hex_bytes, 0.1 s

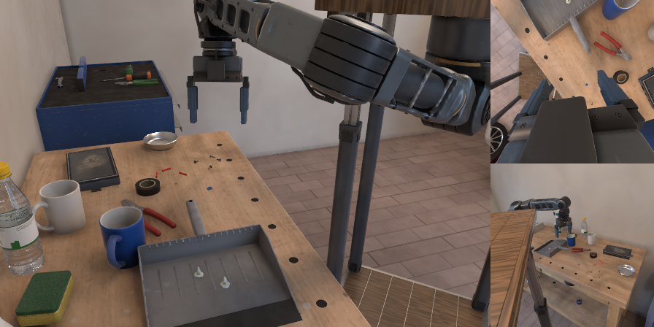R -57 284 805, -1 98 -20, -100 0 6, 94. Camera 1401, 0 44 90, 100 0 0

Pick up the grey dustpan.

8BC8618DA81B84C77B000
